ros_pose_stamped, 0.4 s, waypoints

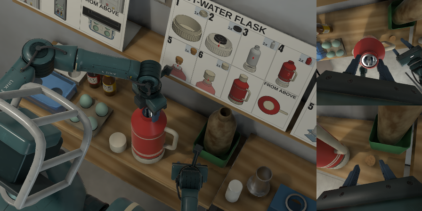R 486 -196 72, 55 25 -80, 44 -90 1, 57. L 501 -32 261, 1 0 -100, -38 -93 0, 50. Base. Camera -223 -440 1665, 46 24 -85, 50 -87 3
right_pose: {position: {x: 0.4856, y: -0.1959, z: 0.0721}, orientation: {x: -0.923, y: -0.214, z: -0.312, w: 0.065}}
right_gripper: {position: 0.0569}
left_pose: {position: {x: 0.5008, y: -0.0319, z: 0.2611}, orientation: {x: -0.981, y: 0.193, z: -0.005, w: 0.001}}
left_gripper: {position: 0.0503}
base: {forward: 0.0000, left: 0.0000, turn_left: 0.000}

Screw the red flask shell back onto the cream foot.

right_pose: {position: {x: 0.4865, y: -0.1962, z: 0.0716}, orientation: {x: -0.924, y: -0.214, z: -0.312, w: 0.065}}
left_pose: {position: {x: 0.5000, y: -0.0319, z: 0.2499}, orientation: {x: -0.789, y: 0.615, z: 0.001, w: 0.003}}
left_gripper: {position: 0.0379}
